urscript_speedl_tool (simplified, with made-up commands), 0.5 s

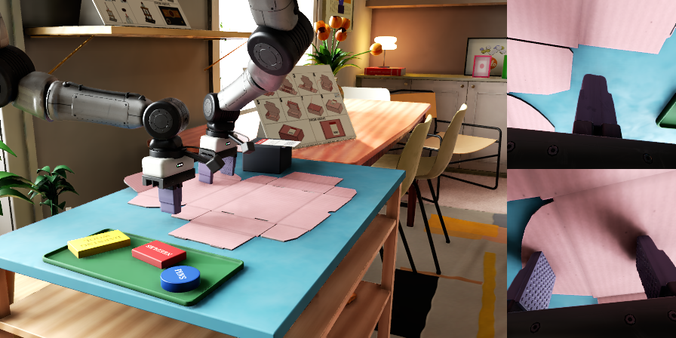R -93 325 1232, -9 100 5, -52 0 -85, 84. L -161 308 921, 0 100 0, -52 0 -85, 0. Base. Camera 341, 0 25 97, 100 0 0

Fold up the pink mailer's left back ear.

right: speedl(in_tool([0.000, 0.000, 0.000, 0.00, 0.00, 0.00]), a=5)
right: rq_move(24)
left: speedl(in_tool([0.010, -0.014, 0.040, 0.00, 0.00, -0.02]), a=5)
left: rq_move(254)
set_base([0.000, 0.000, 0.000])
